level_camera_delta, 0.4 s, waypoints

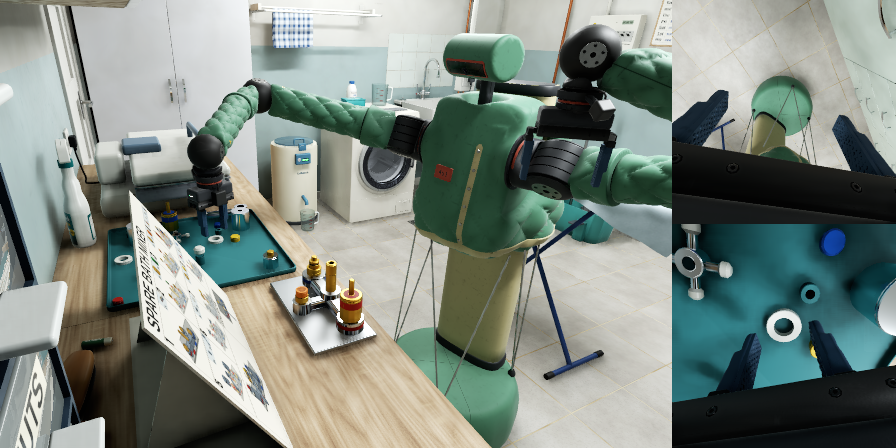R -316 481 1034, 0 100 0, 62 0 78, 51. L 415 227 744, 0 100 1, -96 0 29, 110. Base. Camera 1384, 1 41 91, 100 -2 0

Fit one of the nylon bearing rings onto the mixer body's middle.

R500526500500500500500 L500500500 B500500500
